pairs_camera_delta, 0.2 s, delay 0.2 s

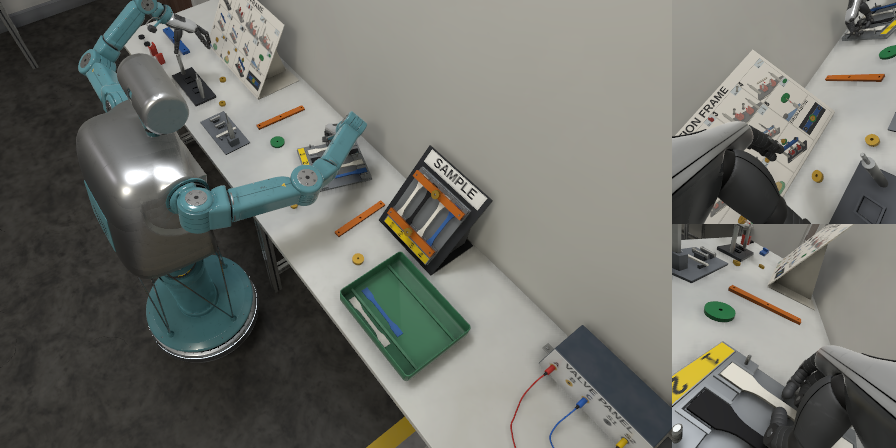R -25 -266 1702, -18 62 76, -27 -78 57, 5, tips 18 32 107, 18 62 108, 6 43 74. L -530 -649 1770, 0 55 83, -96 24 -15, 96, tips 15 12 123, 21 -106 124, 4 -106 125. Base. Camera 1281, 0 -56 -83

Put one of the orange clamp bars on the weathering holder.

R: position x=+3 y=-2 z=-17 rotation rx=+0.0 ry=-0.5 rz=-0.8 thumb thumb_x=+0 thumb_y=+0 thumb_z=+0 index index_x=+0 index_y=+0 index_z=+0 middle middle_x=+0 middle_y=+0 middle_z=+0 | L: position x=+0 y=+0 z=+0 | base forward=+0 left=+0 turn_left=+0.0
